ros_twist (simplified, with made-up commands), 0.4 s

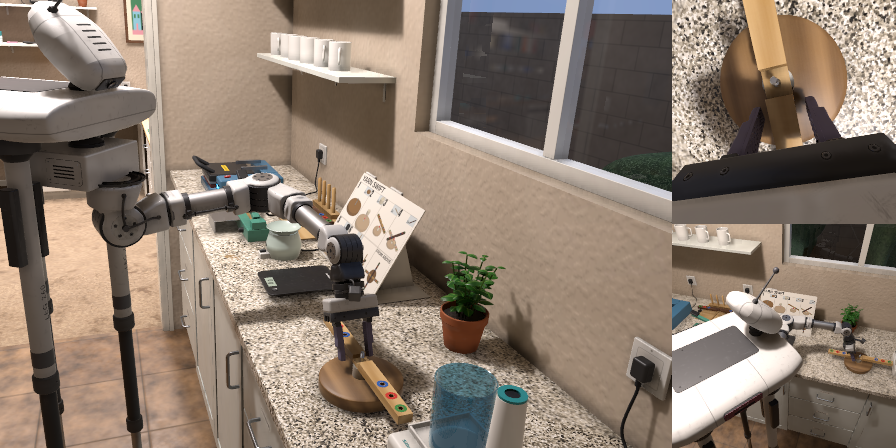R 838 -59 946, 23 -32 -92, -81 -59 0, 52. Base. Camera 1065 -1170 1626, -23 92 -33, 96 26 4

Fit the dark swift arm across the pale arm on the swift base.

twist: {linear: {x: -0.019, y: 0.013, z: 0.082}, angular: {x: 0.00, y: 0.00, z: 0.32}}
gripper: {position: 0.052}
cmd_vel: {linear: {x: 0.000, y: 0.000}, angular: {z: 0.000}}
